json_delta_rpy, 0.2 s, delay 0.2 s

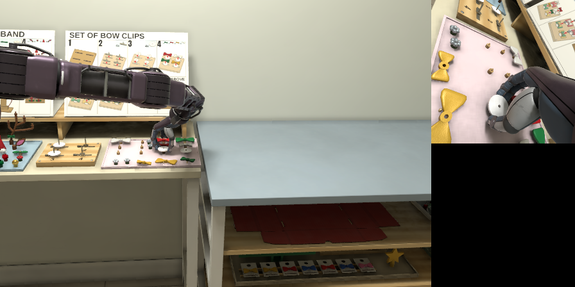R 555 -271 27, 0 0 -100, 19 98 0, 32, tips 13 16 104, 20 61 105, 5 61 105, -8 34 52, -18 33 48. Base. Camera -618 -817 578, 88 28 -38, 31 -95 3

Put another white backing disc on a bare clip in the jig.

{"arm": {"position": {"x": 0.0, "y": 0.2, "z": 3.5}, "grip": 0.21}}
